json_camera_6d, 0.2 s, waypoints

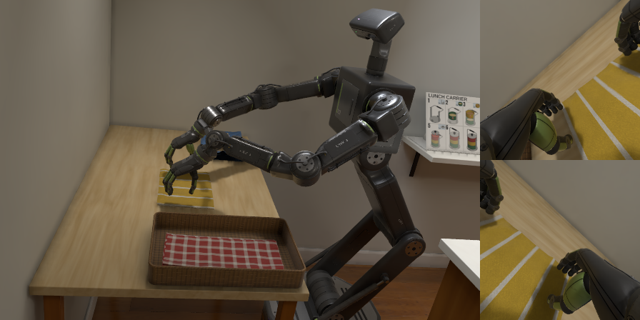R -229 17 1638, -12 91 39, -98 -4 -22, 52, tips 15 13 124, 21 80 125, 4 80 125, -12 81 122, -28 83 109. L -200 101 1442, -13 92 38, 99 9 11, 52, tips 15 -13 124, 21 -80 125, 4 -80 125, -13 -81 122, -28 -82 109. Base. Camera 722, 13 -92 -38
{"right": {"position": [-0.229, 0.017, 1.638], "rotation": [0.186, 0.409, -0.893, -0.975, -0.036, -0.219], "gripper": 0.052, "thumb": [0.015, 0.013, 0.124], "index": [0.021, 0.080, 0.125], "middle": [0.004, 0.080, 0.125], "ring": [-0.012, 0.081, 0.122], "little": [-0.028, 0.083, 0.109]}, "left": {"position": [-0.200, 0.101, 1.442], "rotation": [-0.061, -0.388, 0.920, 0.990, 0.093, 0.105], "gripper": 0.052, "thumb": [0.015, -0.013, 0.124], "index": [0.021, -0.080, 0.125], "middle": [0.004, -0.080, 0.125], "ring": [-0.013, -0.081, 0.122], "little": [-0.028, -0.082, 0.109]}, "base": [0.000, 0.000, 0.000]}

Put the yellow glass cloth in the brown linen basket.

{"right": {"position": [-0.221, 0.010, 1.641], "rotation": [0.188, 0.403, -0.895, -0.974, -0.043, -0.224], "gripper": 0.052, "thumb": [0.015, 0.013, 0.124], "index": [0.021, 0.080, 0.125], "middle": [0.004, 0.081, 0.125], "ring": [-0.012, 0.080, 0.122], "little": [-0.028, 0.083, 0.109]}, "left": {"position": [-0.191, 0.093, 1.444], "rotation": [-0.054, -0.383, 0.922, 0.989, 0.103, 0.101], "gripper": 0.053, "thumb": [0.015, -0.013, 0.124], "index": [0.021, -0.080, 0.125], "middle": [0.004, -0.081, 0.125], "ring": [-0.013, -0.081, 0.122], "little": [-0.027, -0.082, 0.109]}, "base": [-0.053, -0.022, 0.004]}
